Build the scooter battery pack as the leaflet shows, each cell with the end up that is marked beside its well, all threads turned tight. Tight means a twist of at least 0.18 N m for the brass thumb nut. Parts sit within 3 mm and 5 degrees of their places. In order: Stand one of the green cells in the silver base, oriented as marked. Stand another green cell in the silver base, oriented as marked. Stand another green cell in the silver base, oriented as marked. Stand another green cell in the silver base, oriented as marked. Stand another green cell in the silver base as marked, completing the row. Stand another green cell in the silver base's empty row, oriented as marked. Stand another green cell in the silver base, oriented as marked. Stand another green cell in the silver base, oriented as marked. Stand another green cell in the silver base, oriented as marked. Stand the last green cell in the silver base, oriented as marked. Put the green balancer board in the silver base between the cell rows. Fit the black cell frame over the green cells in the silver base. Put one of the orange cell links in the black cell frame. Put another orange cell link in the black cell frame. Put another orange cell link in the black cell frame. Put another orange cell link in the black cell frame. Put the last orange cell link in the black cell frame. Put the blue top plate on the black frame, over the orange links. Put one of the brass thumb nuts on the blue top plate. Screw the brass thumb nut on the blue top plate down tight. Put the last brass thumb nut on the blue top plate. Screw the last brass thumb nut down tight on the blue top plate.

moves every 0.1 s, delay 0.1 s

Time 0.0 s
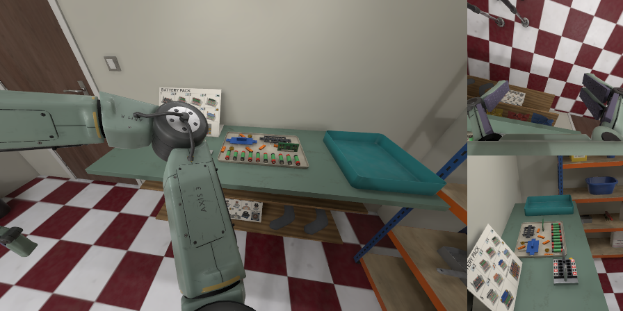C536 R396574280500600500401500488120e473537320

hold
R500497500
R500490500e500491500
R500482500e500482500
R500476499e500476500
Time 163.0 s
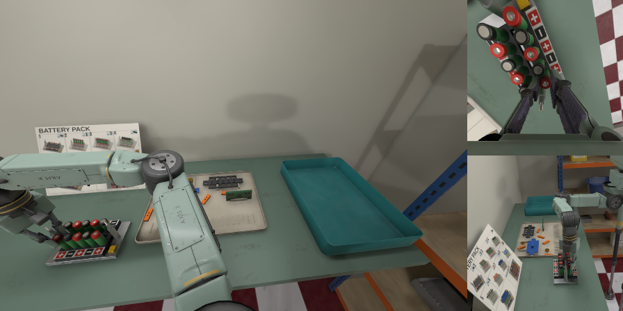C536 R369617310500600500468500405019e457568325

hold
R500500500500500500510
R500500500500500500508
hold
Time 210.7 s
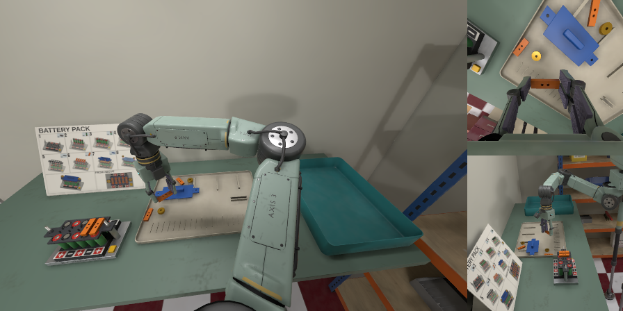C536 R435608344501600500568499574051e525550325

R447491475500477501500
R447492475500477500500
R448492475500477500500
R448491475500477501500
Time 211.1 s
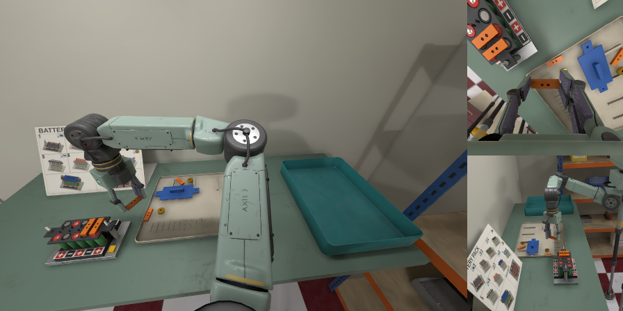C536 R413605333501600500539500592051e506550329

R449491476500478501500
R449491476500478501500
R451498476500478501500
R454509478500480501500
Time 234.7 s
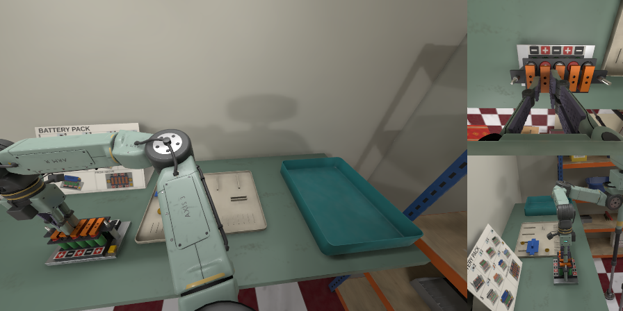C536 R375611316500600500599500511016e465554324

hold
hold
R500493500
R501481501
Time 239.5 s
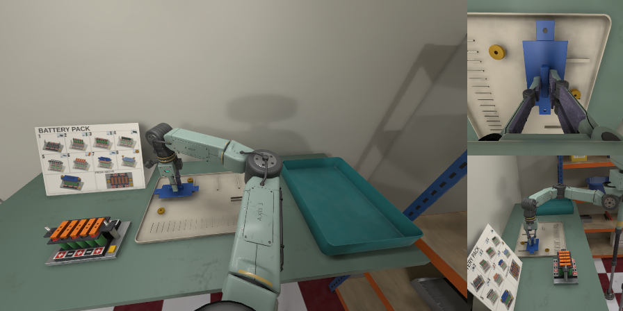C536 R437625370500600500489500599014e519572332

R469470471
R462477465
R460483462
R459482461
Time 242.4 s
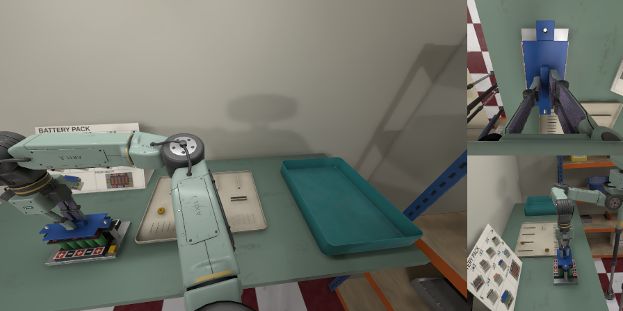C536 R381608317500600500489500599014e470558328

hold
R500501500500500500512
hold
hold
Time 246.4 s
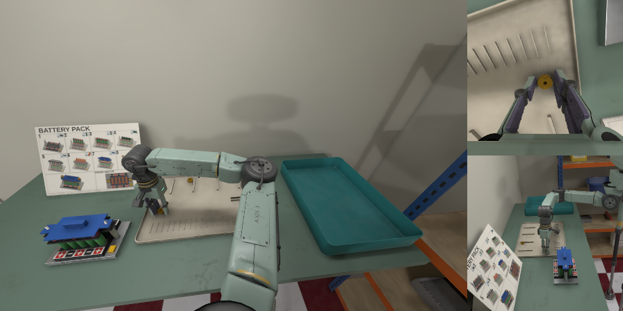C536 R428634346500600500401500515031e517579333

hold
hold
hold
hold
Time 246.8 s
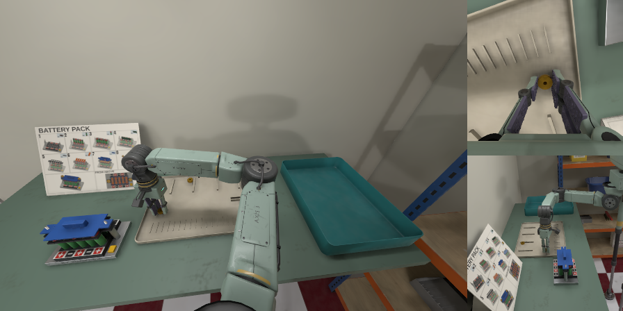C536 R428634346500600500401500515025e517579333

hold
R500493500
R500482500
R498468499
R495457497500498500500
R490451495500495499500
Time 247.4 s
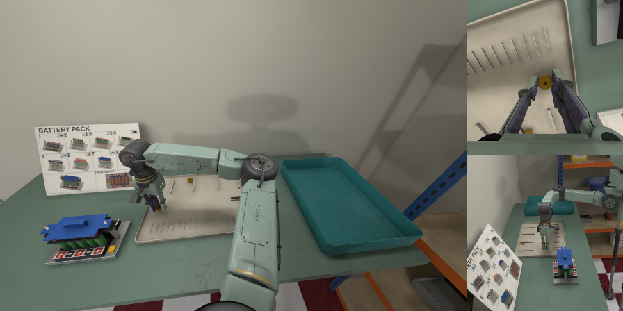C536 R428627346499600500401499515025e517575333

R484453492500492499500e481465498
R474456488500488500500e474464497
R467462485500484500500
R461470482500481500500
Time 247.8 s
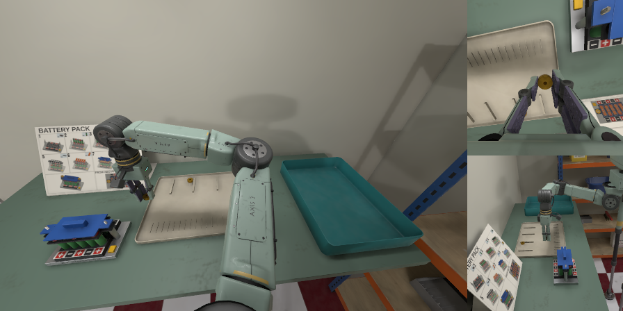C536 R421607343500600500400500504025e509562333

R457478480500480500500
R456484479500479500500
R454487478500478501500
R454489479500478501500
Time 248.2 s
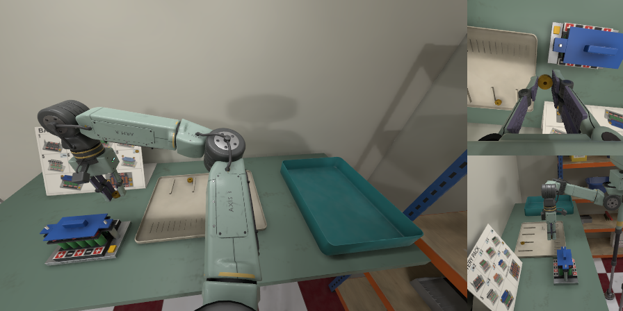C536 R403597335501600500403500475025e491556332

R452489478500477500500
R453489478501478500500
R454489478501478501500
R455493478500478501500
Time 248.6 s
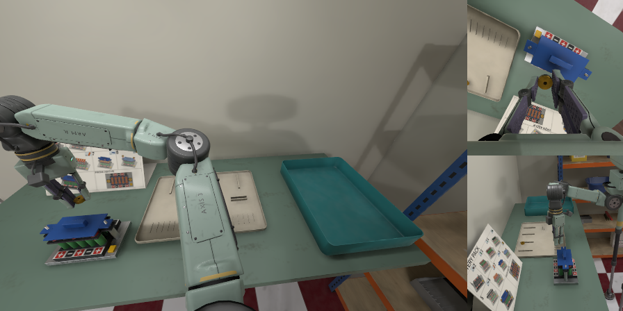C536 R384592325501600500417501445025e470555327

R454501478500478501500
R460515481501481501500
R471531488501487501500
R483536493500492501500
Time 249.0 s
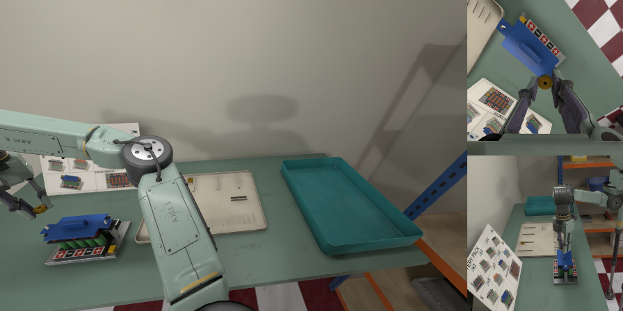C536 R366592317501600500437500422025e452555319

R493531498
R499519499
R501508500500500500500
hold
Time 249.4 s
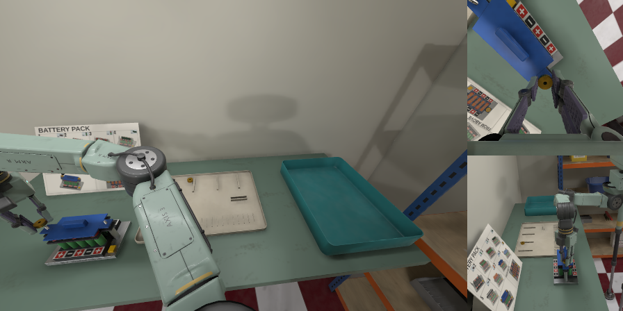C536 R361604315500600500443500418025e449562319

hold
hold
R500500501501500501500
R499501501502500502500
R499501501502500503500
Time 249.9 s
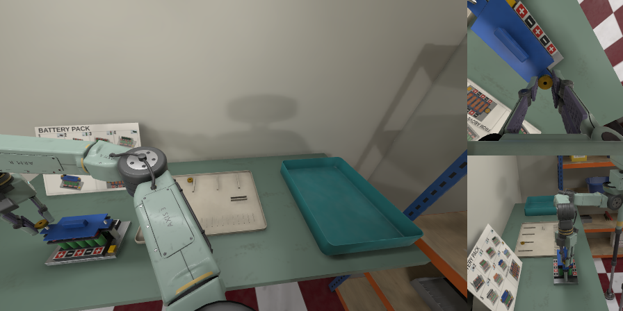C536 R361605315500600500443500418025e450562319

R500501500502500503500
R500502500
R500504500501500501500
R500506500
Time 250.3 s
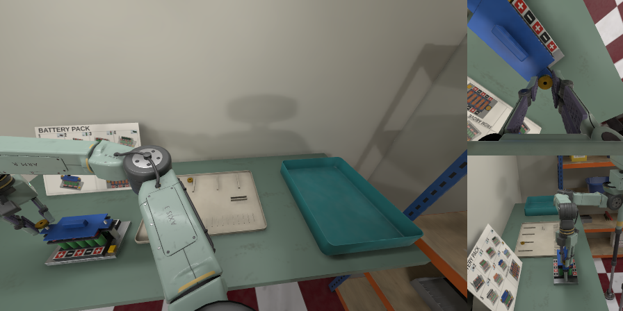C536 R361605315496600503443500418025e451562320

R500506500
R500505500
R500504500
hold
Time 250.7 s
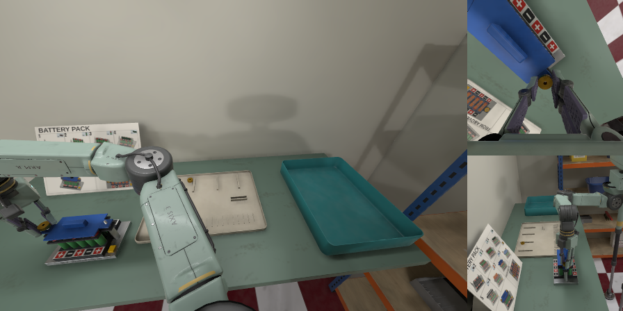C536 R361608315496600504443501418025e452563321

R500500500
hold
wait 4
R500500500500500500510
hold
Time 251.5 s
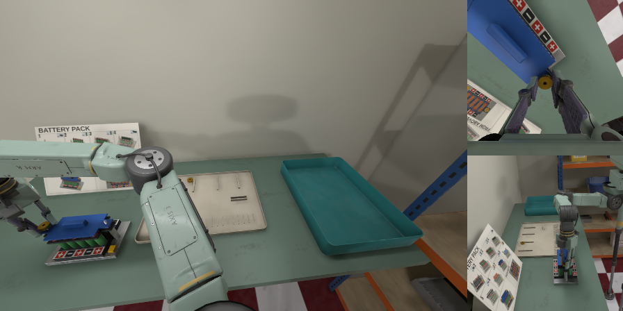C536 R361608315496600504443501418025e452563321

hold
hold
hold
R500500500499500500500
R499500500498500498500
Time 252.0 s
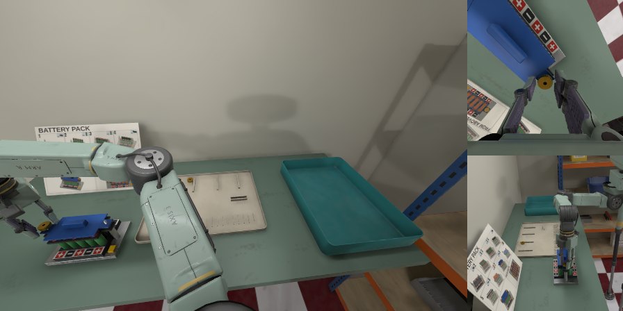C536 R361608315496600504443501418035e452563321

R499500500497500497500
R500500500498500497500
R500499501499500498500
hold
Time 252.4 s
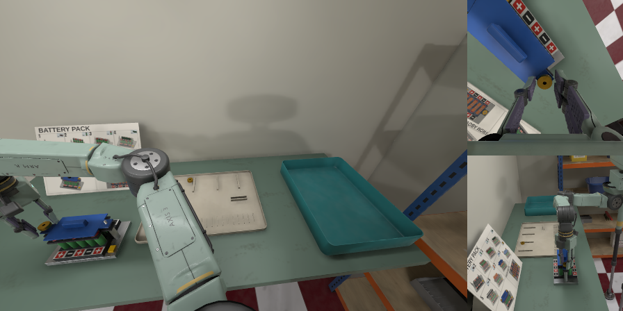C536 R361608315499600500443500418035e450563320

R500500500
hold
hold
R500500500500490500500
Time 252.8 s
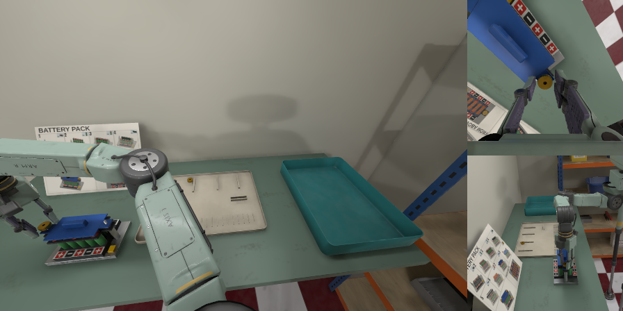C536 R361608315500600500443500418035e449563319

R500500500500475500500
R500500500500475500500
R500500500500487500500
hold
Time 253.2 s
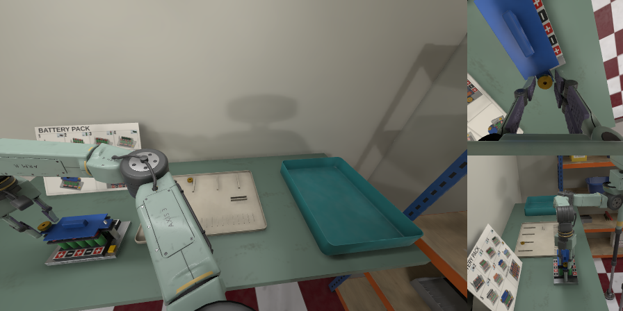C536 R361608315500600500467500406035e449564319

hold
R500500500500522500465
R500500500500545500500
R500500501500556500500
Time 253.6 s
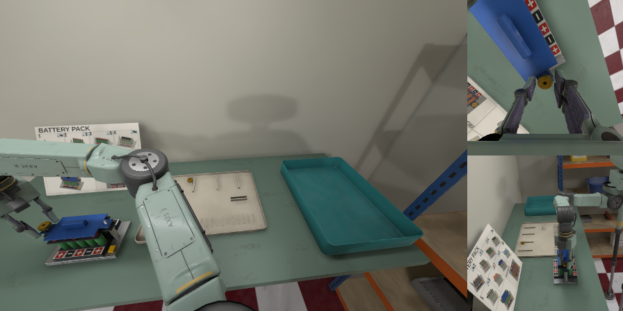C536 R361608315500600500449500414033e449564319

R500500500500556500500
R500500500500557500500
R500500500500557500500
R499500500500557501500
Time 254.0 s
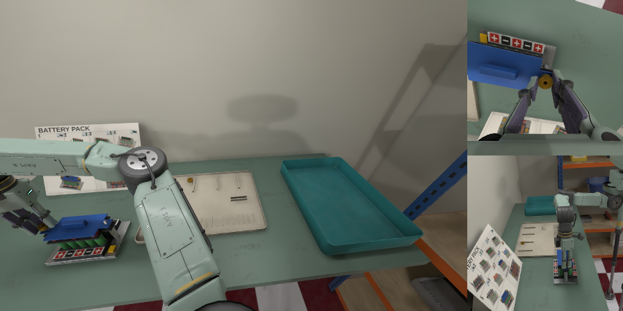C536 R361608315500600500402500478025e450562319

R499500500500556501500
R499500500500556500500
R499500500500557500500
R499500500500557501500
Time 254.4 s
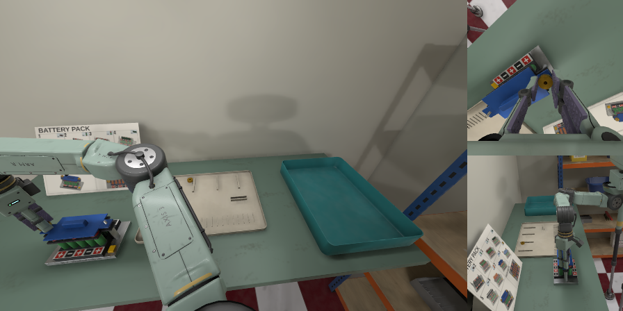C536 R361608315500600500417500556024e450560319

R499500500500557501500
R499500500500555500500
R499500501500556500500
R499500501501556500500
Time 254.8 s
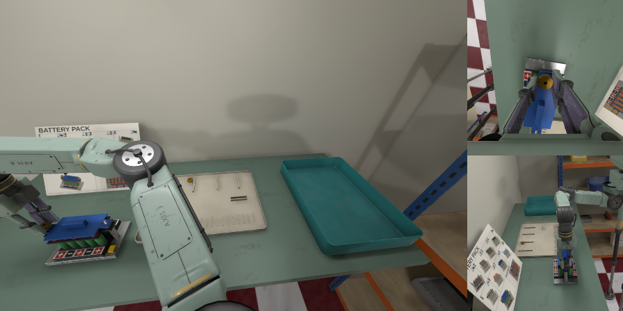C536 R361608315500600500484500599024e450557318

R499500501501556500500
R499500501501556500500
R500500501501557500500
R500500501500556500500
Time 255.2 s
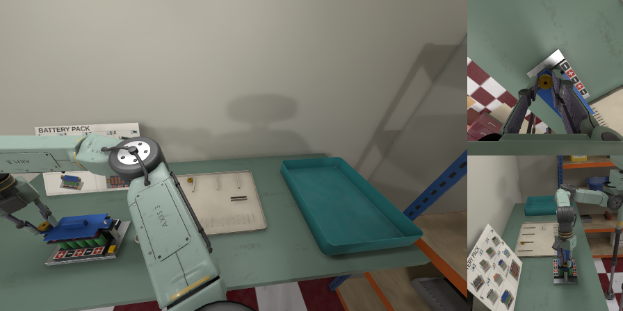C536 R361608315500600500561500579024e450555317

R500500501500556500500
R500500501501557500500
R500500501501557500500
R500500501500556500500
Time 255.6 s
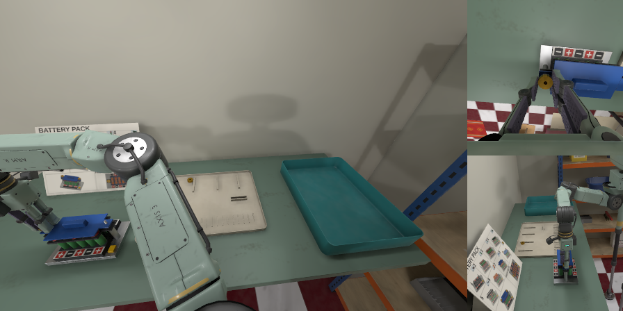C536 R361608315500600500599500510024e451552316

R500500501500557500500e500496498
R500500500500556500500e500502501
R501500500500553499500
R501500500500533500500
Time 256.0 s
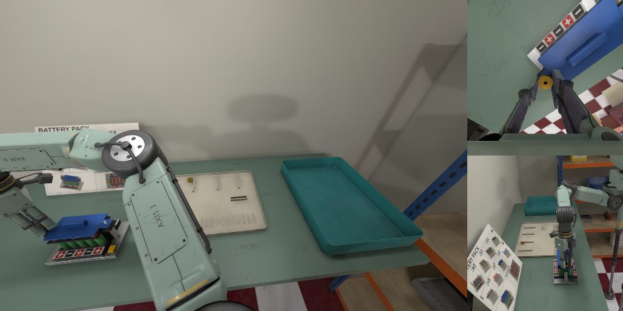C536 R361608315500600500576500435024e451550316

R501500500500513500500
hold
R501500500500500499500
hold
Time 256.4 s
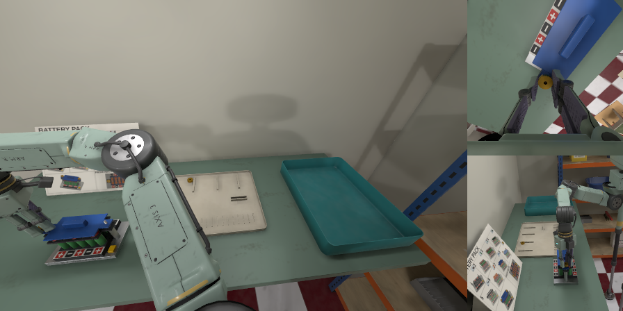C536 R361608315500600500561500421024e451549315

hold
R501500500500477500510
R501500500500455500500
R500500500500445499500
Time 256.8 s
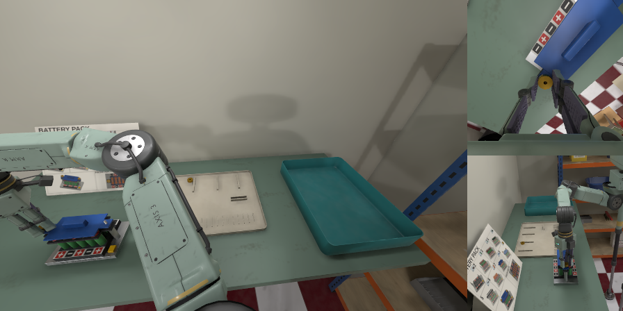C536 R361608315500600500576500435027e451550316

R499500500500444499500
R499500499500444500500
R500500500500445500500
R501501500500444500500
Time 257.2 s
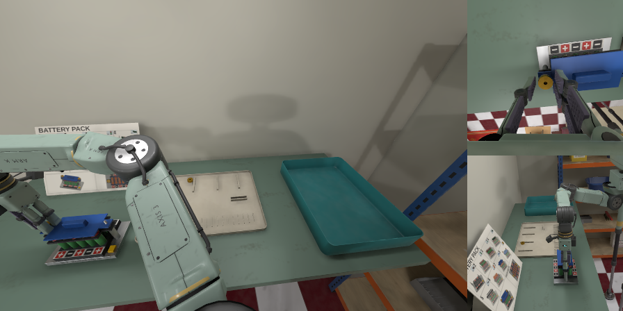C536 R361608315500600500600500510035e450553317

R500500500500446500500
R500500500500445500500
R500500500500445500500
R500500500500445500500
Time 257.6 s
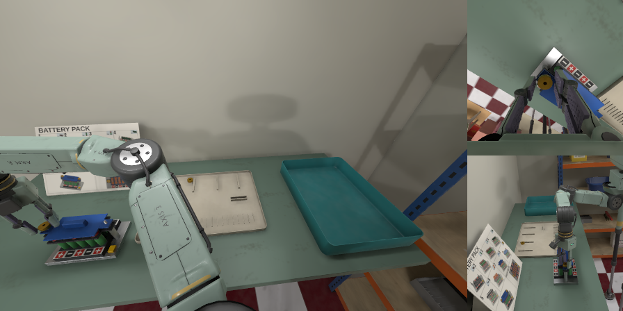C536 R361608315500600500563499578035e450556318

R500500500500444500500
R500501500500445500500
R500500500500444500500
R500500500500445500500
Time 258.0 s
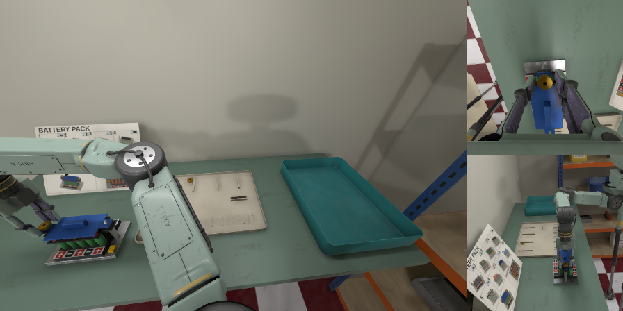C536 R361608315500600500488500599035e450559318

R500500500500444500500
R500500500500445500500
R500500500500444500500
R500500500500444500500
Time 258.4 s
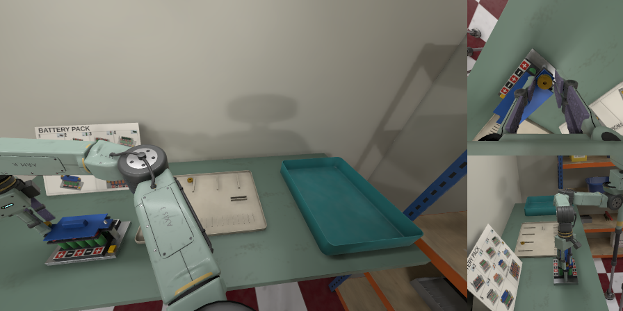C536 R361608315499600500420499561035e450561319

R500500500500444500500
R500500500500446500500
R500501500500445500500
R500500500501444500500
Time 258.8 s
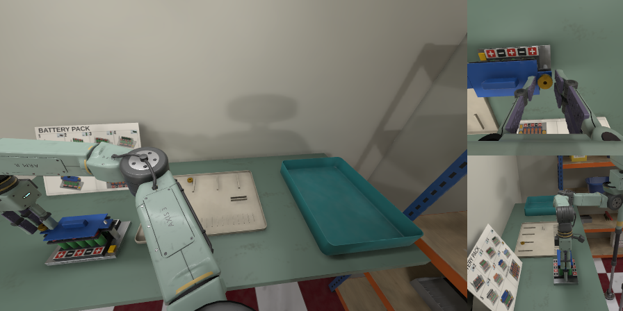C536 R361608315499600500401499485035e450563319

R500500500501444500500
R500500499500445500500
R500500500500449500500
R500500500500468500500
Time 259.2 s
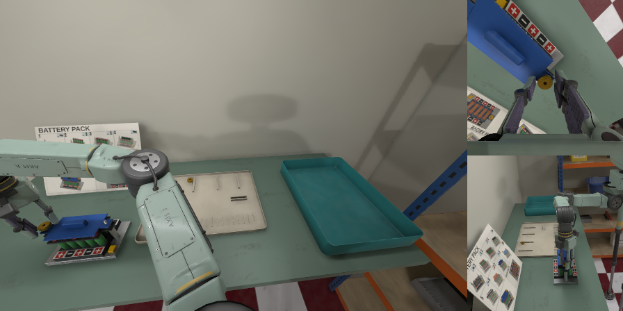C536 R361608315499600500442499418035e450564320

R500500500500487500500
hold
hold
R500500500500523500466
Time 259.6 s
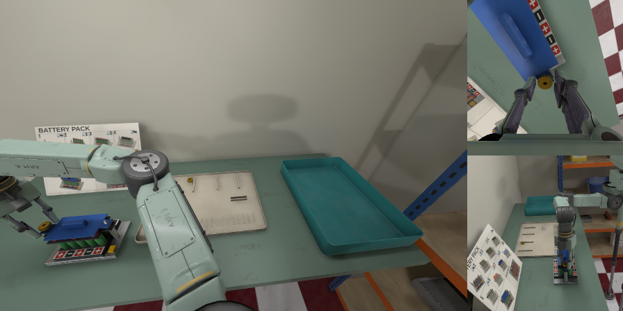C536 R361608315499600500460499408035e450565320

R500500500500546500500
R500500500500556500500
R500500500500556500500
R499500499500556500500
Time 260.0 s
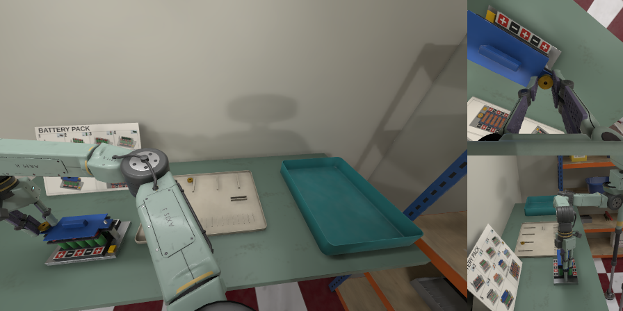C536 R361608315499600500414500449025e450563320

R499500500500556500500e498499499
R499500500500556500500
R499500500500557500500
R499500500500556500500
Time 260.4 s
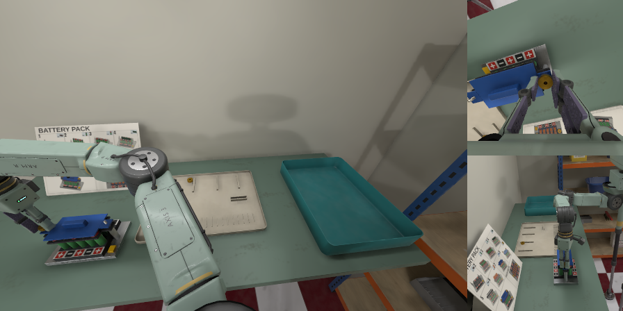C536 R361608315500600500404500527025e450562319

R499500500500557500500
R499500500500557501500
R499500500500556501500
R499500501500556500500
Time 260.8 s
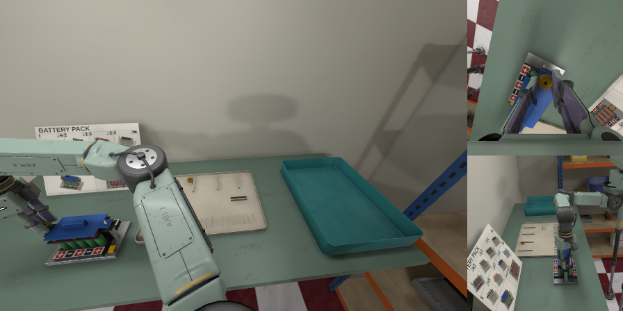C536 R361608315500600500454500589025e450561319

R499500501500556500500
R499500501500557500500
R499500501500556500500
R499500501501557500500
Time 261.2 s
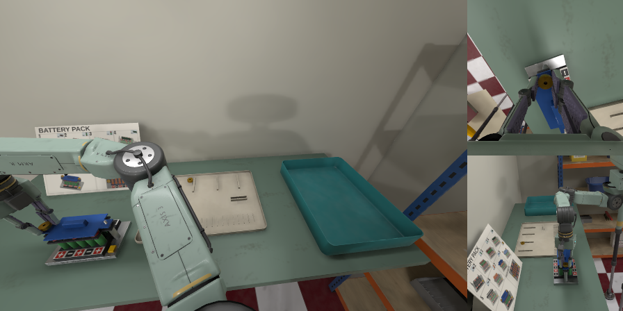C536 R361608315500600500533500594025e450558318

R500500501501557500500
R500500501500557500500
R500500501500556500500
R500500501501556500500
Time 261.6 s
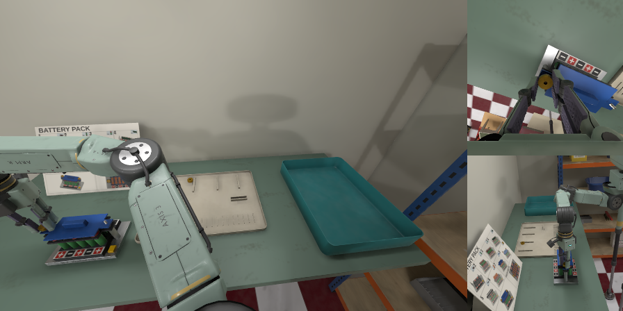C536 R361608315500600500591500540025e450556317

R500500501501557500500
R500500501500556500500
R501500501500557500500
R501500500500556500500
